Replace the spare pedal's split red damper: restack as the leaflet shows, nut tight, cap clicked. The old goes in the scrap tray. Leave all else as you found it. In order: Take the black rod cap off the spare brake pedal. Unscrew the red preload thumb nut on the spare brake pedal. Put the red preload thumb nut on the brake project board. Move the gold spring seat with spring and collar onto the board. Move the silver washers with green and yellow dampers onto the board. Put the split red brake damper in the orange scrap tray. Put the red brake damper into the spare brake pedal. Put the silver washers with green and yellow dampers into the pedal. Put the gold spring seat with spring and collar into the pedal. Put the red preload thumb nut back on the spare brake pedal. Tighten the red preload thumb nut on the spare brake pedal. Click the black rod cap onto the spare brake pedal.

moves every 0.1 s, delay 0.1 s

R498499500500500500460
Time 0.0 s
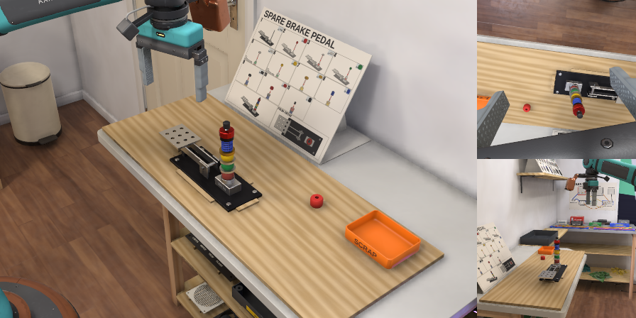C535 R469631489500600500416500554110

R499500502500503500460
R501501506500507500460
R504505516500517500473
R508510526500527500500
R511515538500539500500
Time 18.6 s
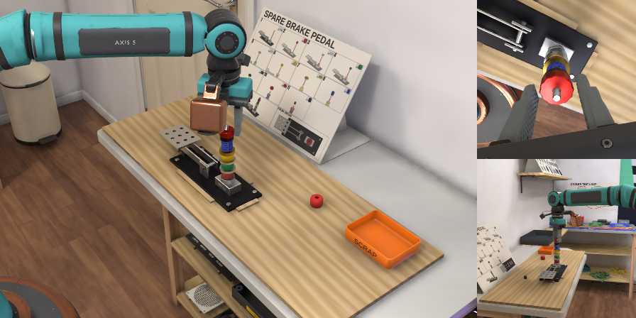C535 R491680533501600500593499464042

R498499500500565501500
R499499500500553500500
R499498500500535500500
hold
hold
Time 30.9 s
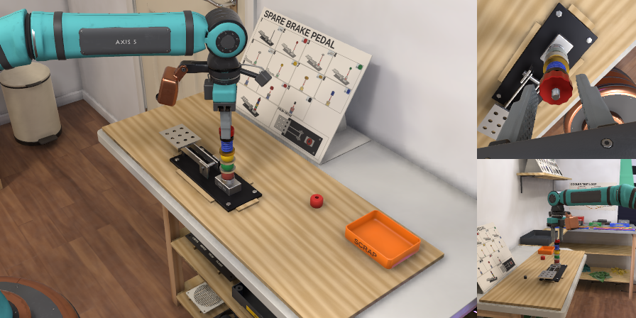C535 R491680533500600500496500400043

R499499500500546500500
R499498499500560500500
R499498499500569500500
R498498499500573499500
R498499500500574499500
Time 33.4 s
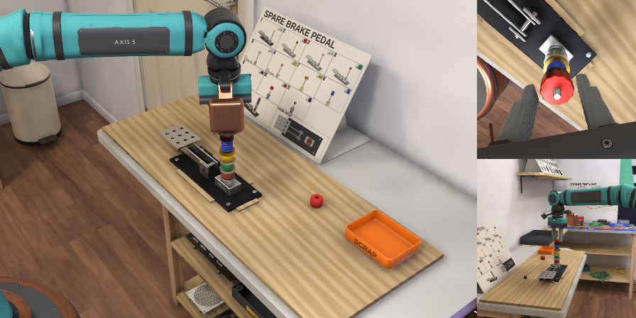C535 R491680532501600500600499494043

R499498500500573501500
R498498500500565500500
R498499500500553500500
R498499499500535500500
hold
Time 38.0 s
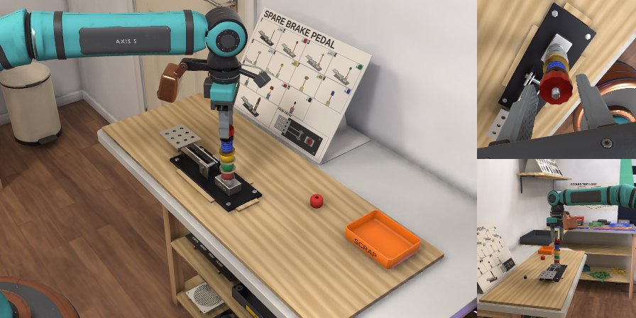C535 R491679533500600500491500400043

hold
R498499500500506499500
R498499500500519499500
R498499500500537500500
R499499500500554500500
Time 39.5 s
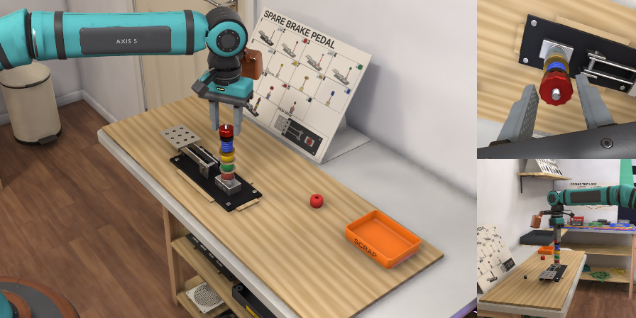C535 R491680533500600500413500549042

R499499500500574500500
R499498500500574499500
R498498500500575499500
R498498500500575499500
R498499500500574500500
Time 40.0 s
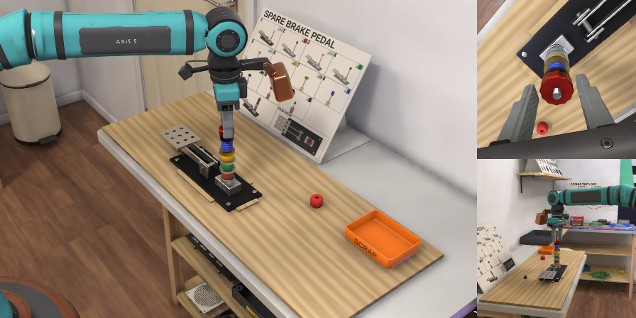C535 R491679533500600500498500600042

R499499499500574500500
R499499499500574500500
R499498500500574500500
R498498500500574500500
R498498500500574500500
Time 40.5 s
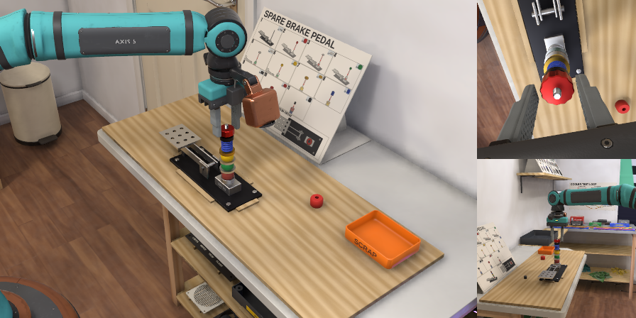C535 R491680533500600500585500553042

R498499500500574500500
R499499500500575500500
R499499500500575500500
R499498499500574501500
R499498499500569501500
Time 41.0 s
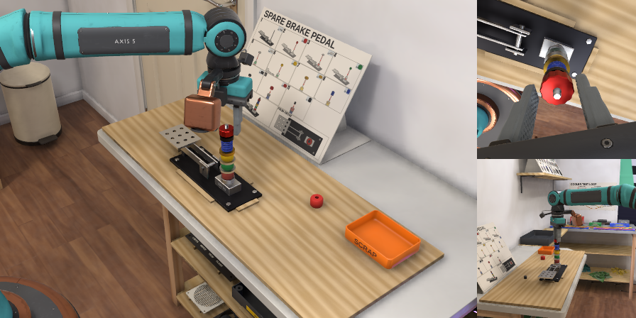C535 R491680533501600500589499455042

R499498499500560500500
R499499500500544500500
R498499500500526500500
hold
hold
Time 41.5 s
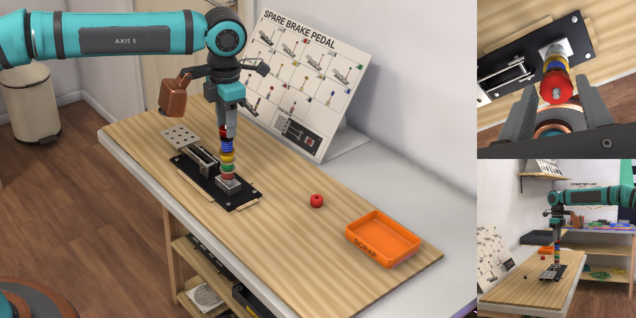C535 R491680533500600499541499409042

hold
hold
R499498500500500500460
R499498500500500500460
R499498500500500500460
hold
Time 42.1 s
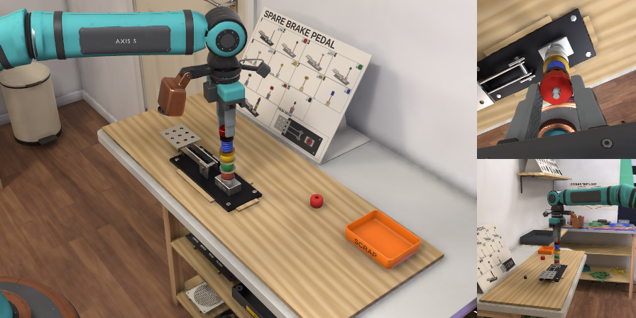C535 R491680533500600499539500408032

R499498500501498500500
R499498500501486500500
R499498500500472500500
R499498500500454500500
R499498500500440500500
R499498500500431500500
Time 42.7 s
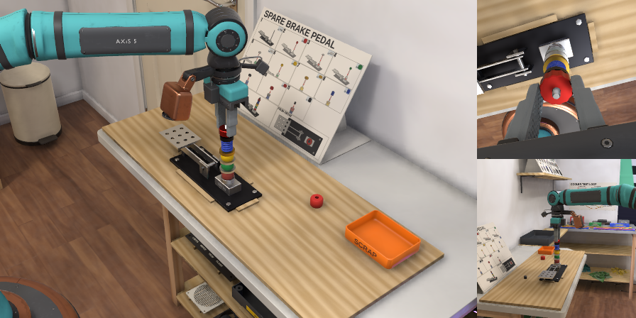C535 R491680533500600500561500420032

R499498500500427500500
R498498500500426500500
R498498500500425500500
R498498500500425500500
R498498500500425500500
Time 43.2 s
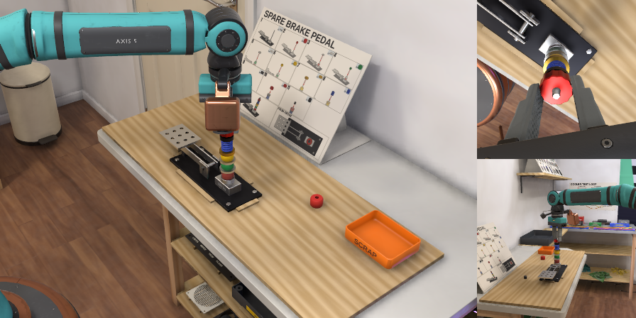C535 R491680533500600500600500507032

R498498500500425500500
R498498500500425500500
R498498500500425500500
R498498500500425500500
R498498500500425500500
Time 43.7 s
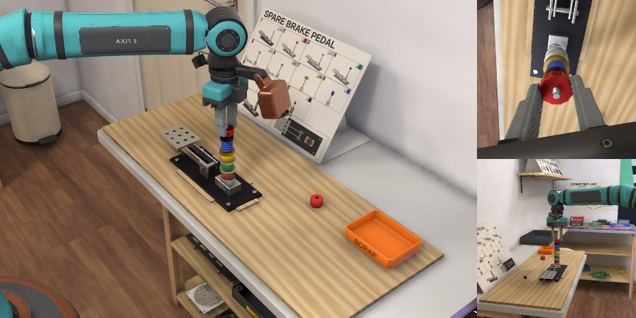C535 R492679533500600500544500590032

R498498499500425500500
R498499499500426500500
R498498499500426501500
R498498499500426501500
R498497499500427501500
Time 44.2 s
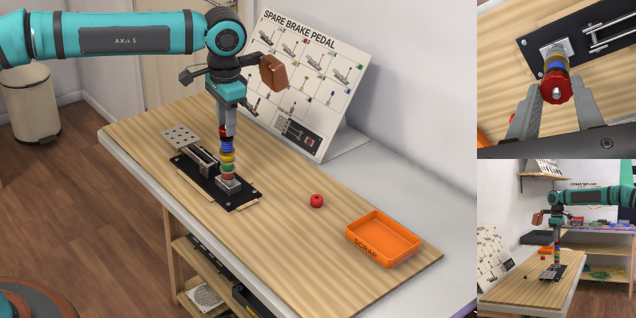C535 R491679533501600499446501584032

R498496500500435500500
R498496500500446500500
R498496500500465500500
R499497499500481501500
R499498499
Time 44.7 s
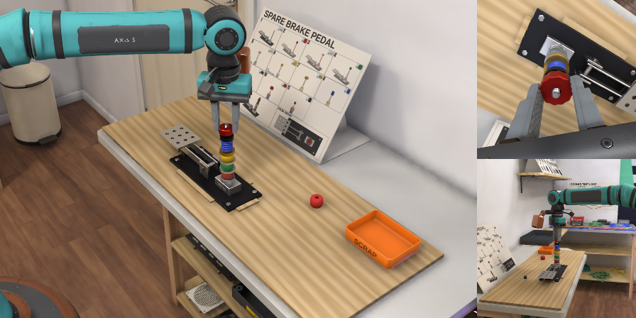C535 R491679533501600500401501515031

hold
hold
hold
R498493500
R498486500
R498477500500503500500
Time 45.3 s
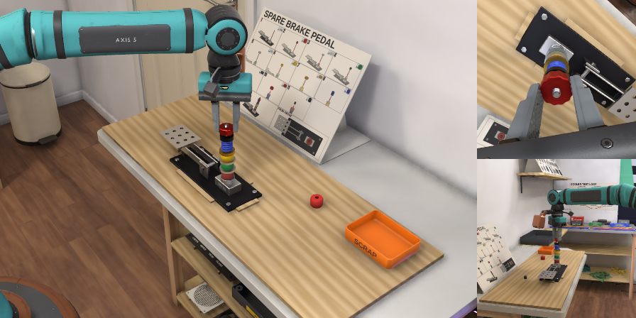C535 R491678533500600500400500508031

R499471501500508500500
R499471504500519500500
R500474508500532499500
R500480514500547499500
R501485519500558499500
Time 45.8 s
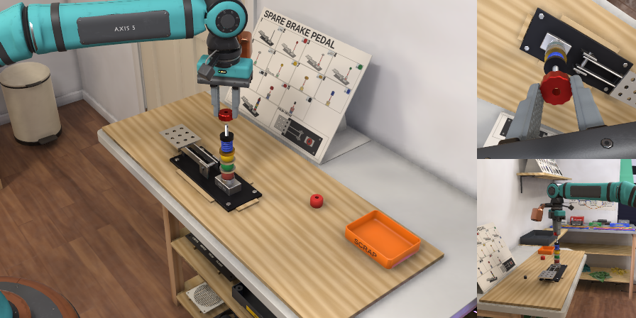C535 R491669534500600500403500525031

R501490525500565500500
R502495528501568500500
R502499531501568500500
R502503533500568499500
R502508536500568499500
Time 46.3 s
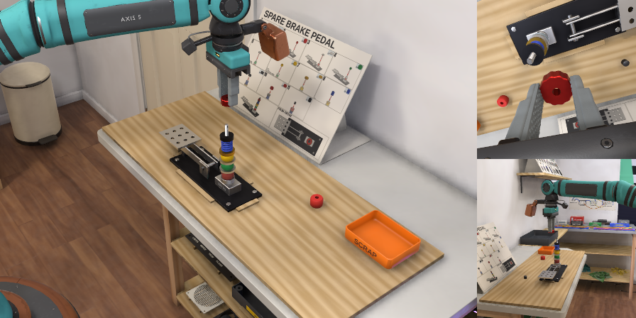C535 R493665543500600500457500590031

R503513538500568500500
R504520541500568500500
R504527544500567500500
R504536546500559500500
R504546546500547500500
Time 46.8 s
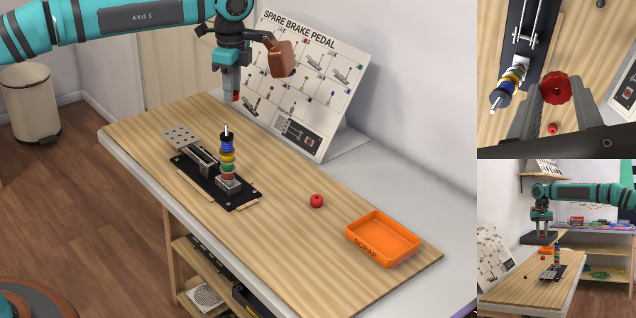C535 R495672559500600500547500588031

R503554542500531500500
R502561536
R502565528
R501566520
R500561513501501499500
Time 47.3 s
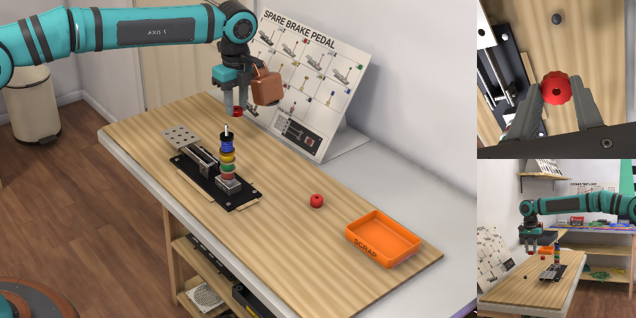C535 R497694575500600499580501560031

R499554507
R499543504
R499534502
R499524500
R499517500
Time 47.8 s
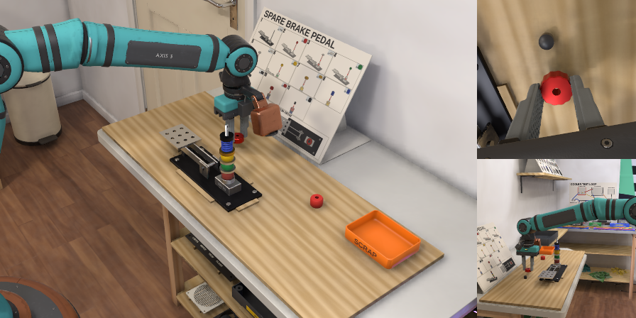C535 R497715578500600500581500559031

R499510499
hold
hold
R499499500500501500518
hold
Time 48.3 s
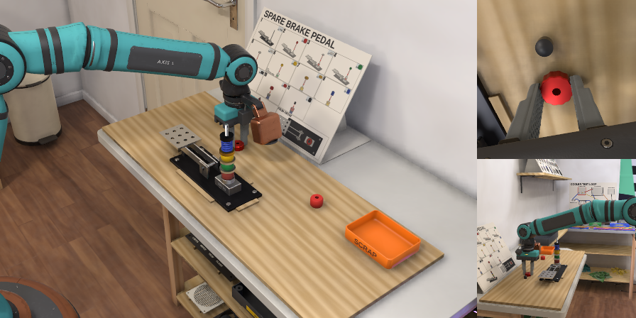C535 R497720578500600500581500559031

hold
hold
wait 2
R498494500
R498487500
R498473499
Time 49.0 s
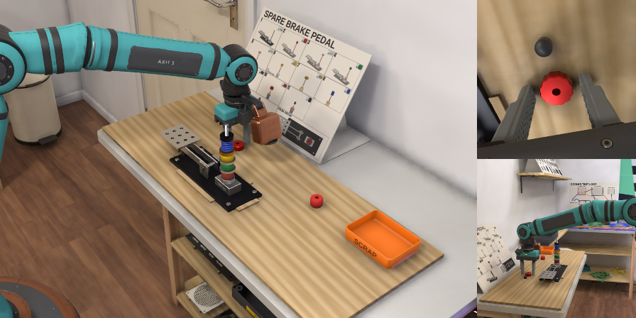C535 R497719578500600500581500558049

R499460498
R499447495
R498437491
R497433485
R496432479500500500507
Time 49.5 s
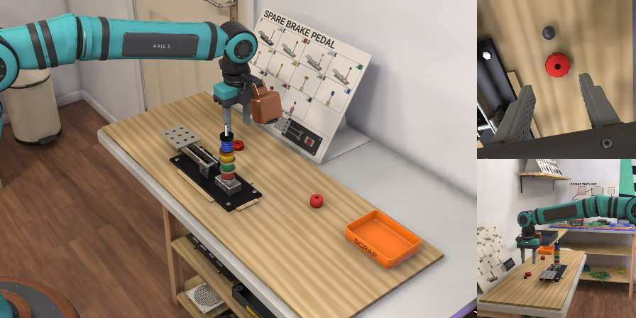C535 R497702577500600500581500558049

R495435471
R494438464
R493443457
R493449451
R492457444
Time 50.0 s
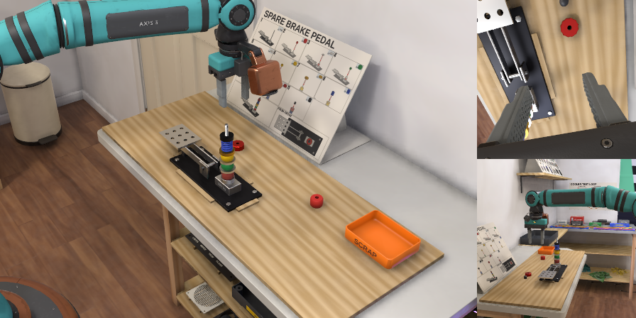C535 R495677564500600500581499558056

R492465439
R491477438
R492489440
R492504450
R494518462
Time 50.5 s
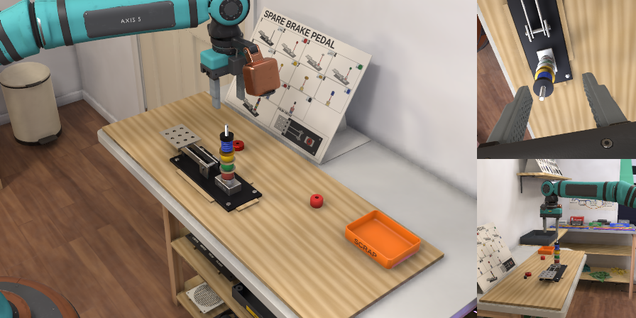C535 R492667540500600501581499558056

R496533477
R498544488
R498549495
R498547498
R498538499
